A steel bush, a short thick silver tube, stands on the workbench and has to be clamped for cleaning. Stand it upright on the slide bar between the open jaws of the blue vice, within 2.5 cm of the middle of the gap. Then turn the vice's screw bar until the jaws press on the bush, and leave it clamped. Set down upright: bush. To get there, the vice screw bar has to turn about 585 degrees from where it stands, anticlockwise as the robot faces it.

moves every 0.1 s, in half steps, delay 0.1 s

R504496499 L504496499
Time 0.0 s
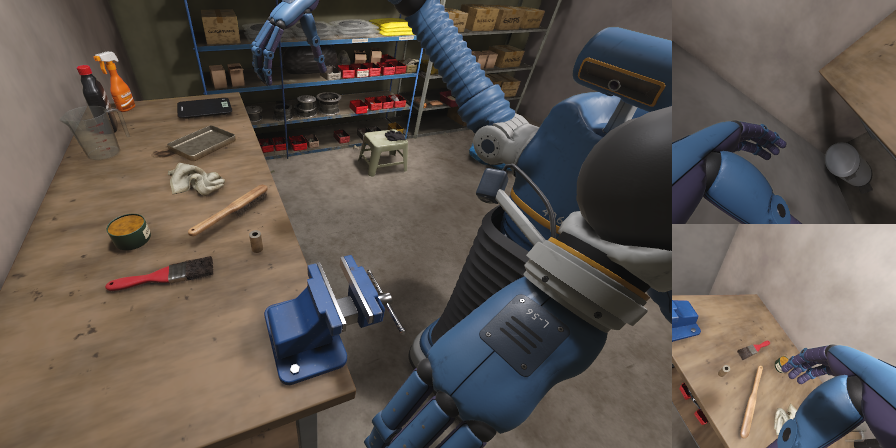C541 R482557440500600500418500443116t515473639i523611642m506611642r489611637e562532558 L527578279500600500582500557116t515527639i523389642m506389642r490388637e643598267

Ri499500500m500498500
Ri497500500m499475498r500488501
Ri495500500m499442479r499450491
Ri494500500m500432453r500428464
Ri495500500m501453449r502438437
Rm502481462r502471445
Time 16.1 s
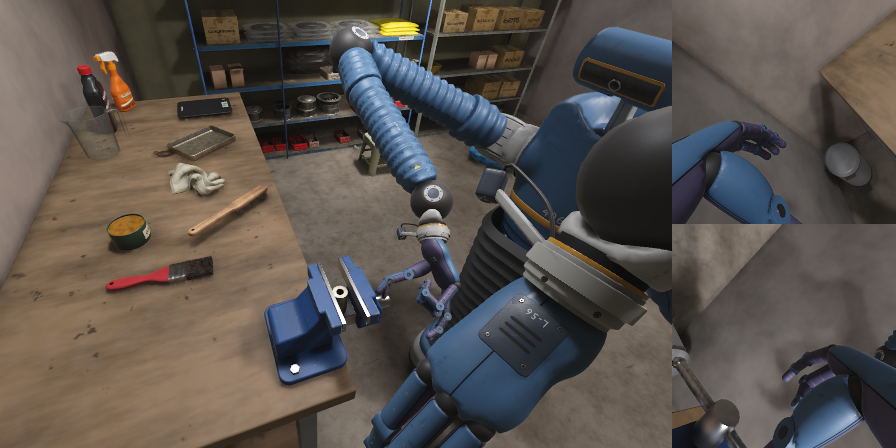C541 R540634340438532429577542451076t524474636i515597642m507535580r491532571e515558494 L527578279500600500582500557116t515527639i523389642m506389642r490388637e643598267

R519578465t489507501
R504588491t493505501e473576465
R496586519t499503502 L501498498
R484566553t502501502 L500496502
R475544576t504499502 L501494506
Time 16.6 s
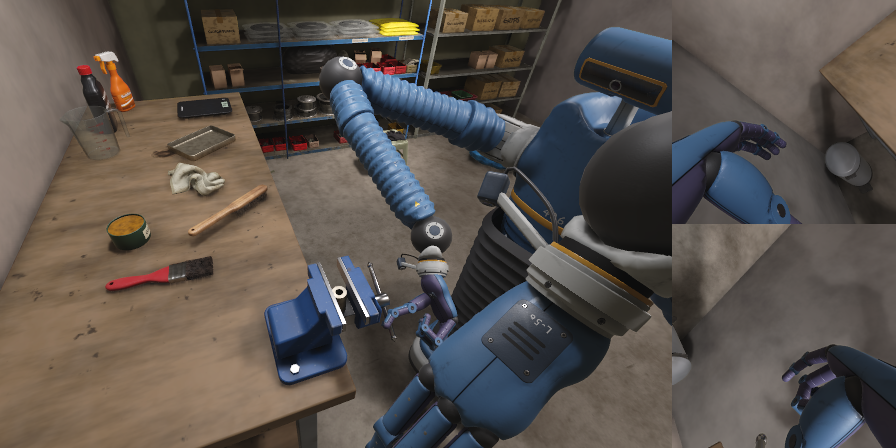C541 R542654336438532429576544453071t500479636i515597642m507535580r491532571e508573482 L528578278500600500582500557116t515527639i523389642m506389642r490388637e643598267

R469512585t507495501
R467484588t510490499
R468452573t511487498e519478598 L499496504
R472428556t512483496 L499496504
R481412525t512480496
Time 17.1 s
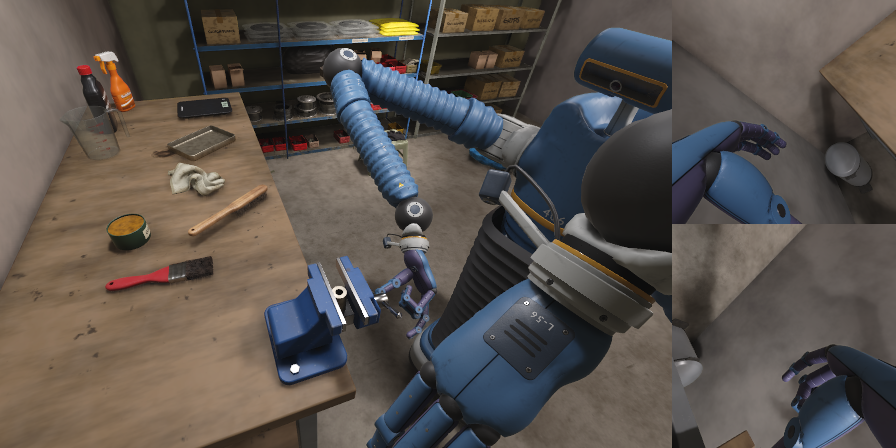C541 R536652355438532428577544453057t509494642i515597642m507535580r491532571e510573504 L528578279500600500582500557116t515527639i523389642m506389642r490388637e643598267

R497406495t510485494e530428507
R516418461t506493496e520438464 L505498497
R527438438t502501499e513448431
R531468423t499498497e501470407 L503498497
R532496417t498503498e490494397
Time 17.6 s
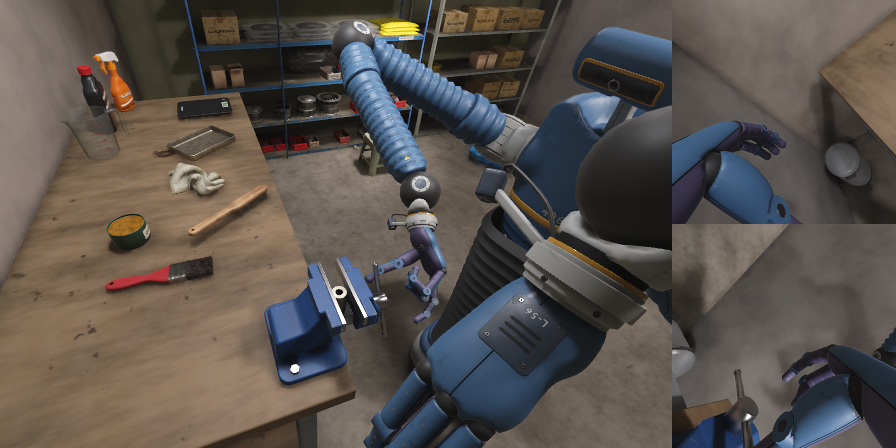C541 R536633348438532429577542452074t528477638i515597642m507535580r491532571e517557504 L527578279500600500582500557116t515527639i523389642m506389642r490388637e643598267

R530528425t496503500e478532398 L502496501
R527558438t493504501
R518580463t491503501
R505592486t492503501
R493588512t496502501e471582499
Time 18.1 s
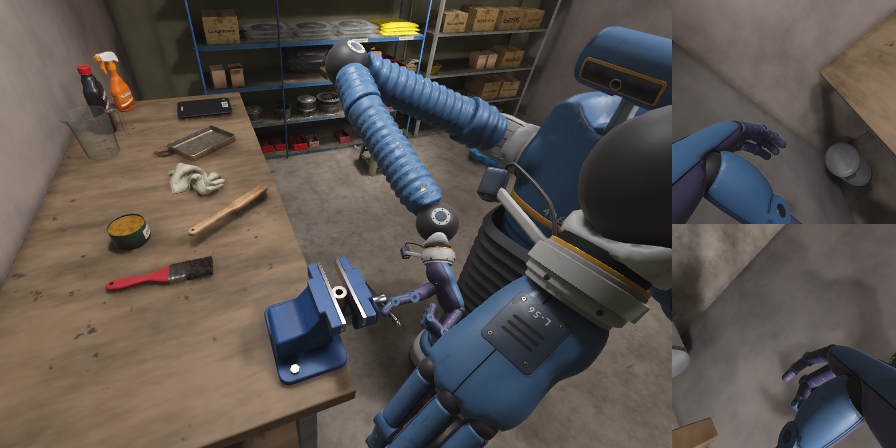C541 R542646333437532429576544452077t510473635i515597642m507535580r491532571e510567481 L528578279500600500582500557116t515527639i523389642m506389642r490388637e643598267

R489570531t501500501
R488544538t505499501
R488526536t507497501 L503494505
R491516525t508497500
Rt510496500
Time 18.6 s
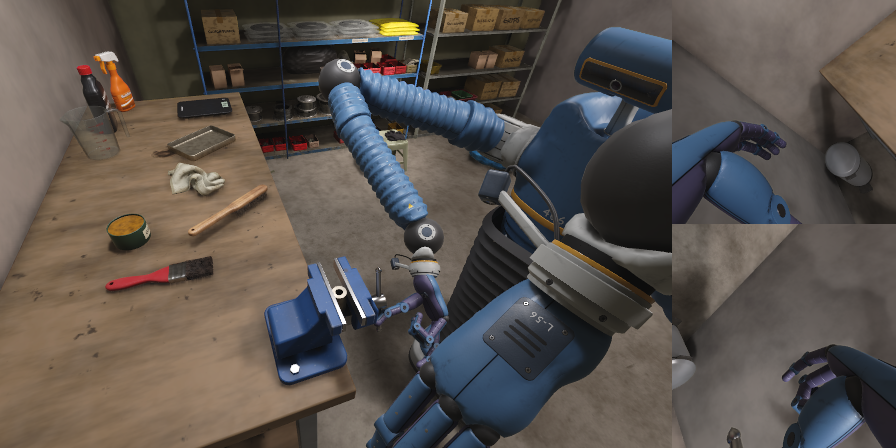C541 R539657339438532429577544453076t506475637i515597642m507535580r491532571e508575486 L528578279500600500582500557116t515527639i523389642m506389642r490388637e643598267

Rt510497499 L500496502
R499498504t508498499
Rt507498499
hold
Rt504496499
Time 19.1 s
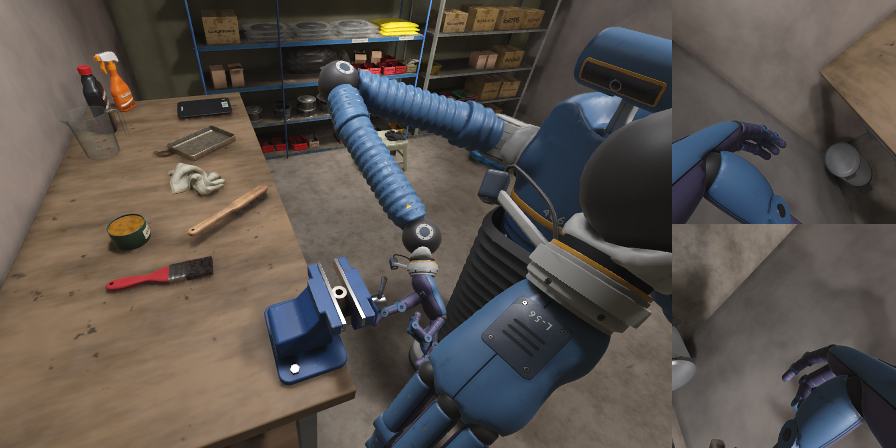C541 R539657340438532429577543453076t515475637i515597642m507535580r491532571e507577487 L528578279500600500582500557116t515527639i523389642m506389642r490388637e643598267

R498500509
R491502523
R484504539t503496499 L501496504
R482502545t504494498
R483498543t505493497
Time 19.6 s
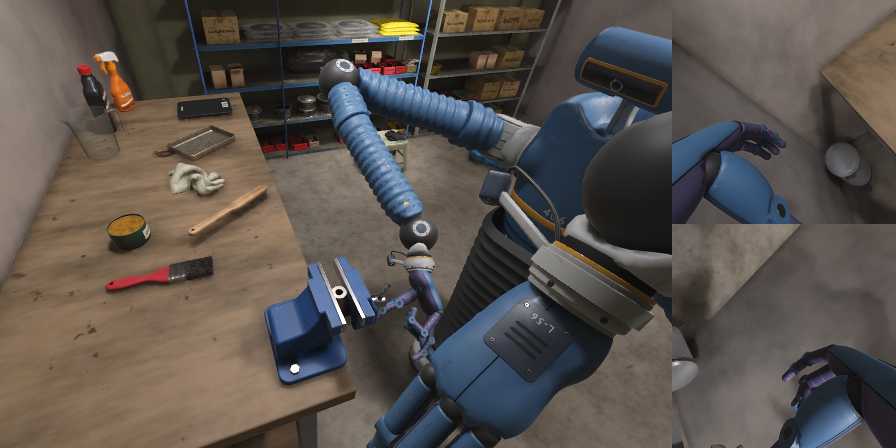C541 R538658344438532429577544453069t514481640i515597642m507535580r491532571e507577491 L528578279500600500582500557116t515527639i523389642m506389642r490388637e643598267

R484494539t505491496
R483490533t507485495
R484490526 L501496504
R484494520t507477495
R487496515t507474492
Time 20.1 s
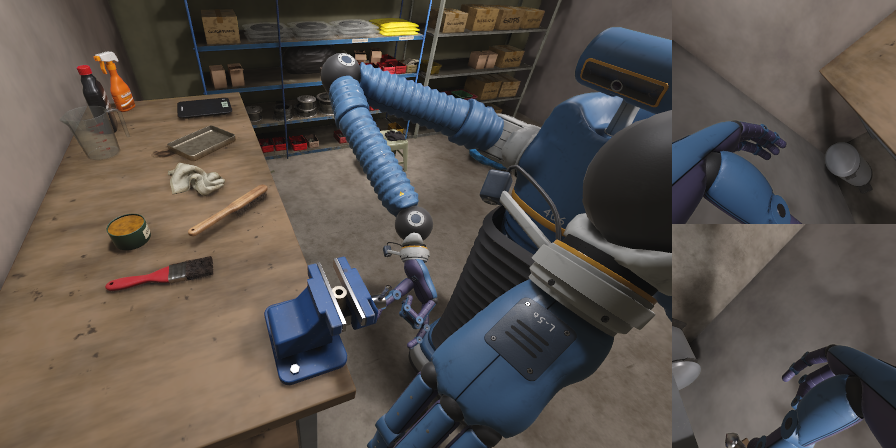C541 R536657350438532428577543453051t514500646i515597642m507535580r491532571e509575499 L528578279500600500582500557116t515527639i523389642m506389642r490388637e643598267

Rt508477492
Rt509478492 L501496504
Rt510480493
R494500512t510483492
R500504502t511483493e492526494
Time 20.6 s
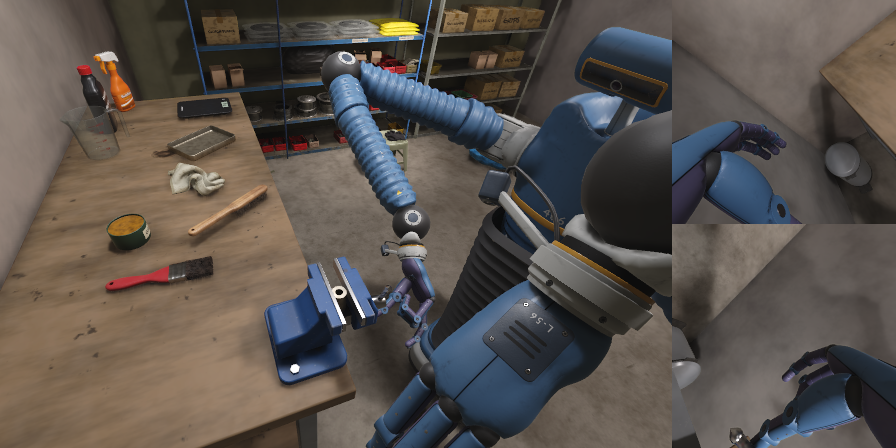C541 R535656350439532428578543454050t515501645i515597642m507535580r491532571e509574500 L528578279500600500582500557116t515527639i523389642m506389642r490388637e643598267

R510508489e489532478 L499496504
R530510481e487534460
R549502480t504489496
R560480502t501495498
R555458524t493501502
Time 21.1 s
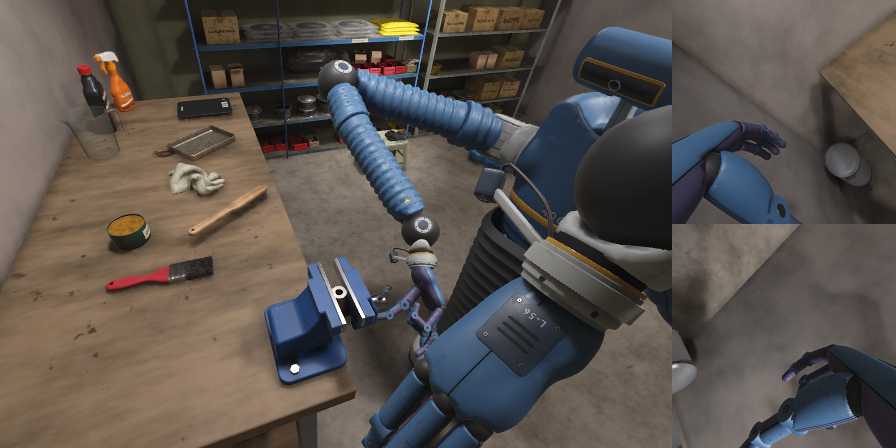C541 R542658346438533428577543453067t525484639i515597642m507535580r491532571e507578493 L527578279500600500582500557116t515527639i523389642m506389642r490388637e642598268

R533436537t491501500 L502496501
R520428541t492501499e523442544 L504496501
R511424540t496501500e528440549 L502498501
R508422541e533438554 L500498502
R505422540e537436555
